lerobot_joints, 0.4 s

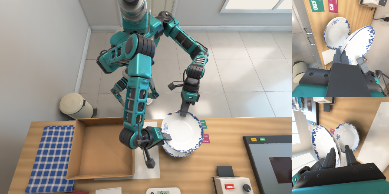R joints 140 -9 134 97 80 78 -45, 515 -301 190, 44 50 -75, -24 -73 -63, 32. L joints 79 0 -56 85 -120 84 -72, 498 -145 185, 36 -53 -77, 43 -64 64, 6. Torso joints 175. Camera 492 -421 805, -27 31 -91, 72 69 2
{"right_j1.pos": 139.6, "right_j2.pos": -9.0, "right_j3.pos": 133.7, "right_j4.pos": 97.1, "right_j5.pos": 79.7, "right_j6.pos": 78.4, "right_j7.pos": -45.4, "right_grip.pos": 34, "left_j1.pos": 78.8, "left_j2.pos": 0.0, "left_j3.pos": -56.3, "left_j4.pos": 85.4, "left_j5.pos": -119.6, "left_j6.pos": 83.9, "left_j7.pos": -71.8, "left_grip.pos": 7, "t1.pos": 175.4}

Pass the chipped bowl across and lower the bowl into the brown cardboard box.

{"right_j1.pos": 139.1, "right_j2.pos": -9.2, "right_j3.pos": 134.1, "right_j4.pos": 97.0, "right_j5.pos": 80.3, "right_j6.pos": 77.9, "right_j7.pos": -45.5, "right_grip.pos": 0, "left_j1.pos": 78.6, "left_j2.pos": 0.2, "left_j3.pos": -56.2, "left_j4.pos": 86.0, "left_j5.pos": -119.9, "left_j6.pos": 83.5, "left_j7.pos": -71.6, "left_grip.pos": 0, "t1.pos": 175.5}
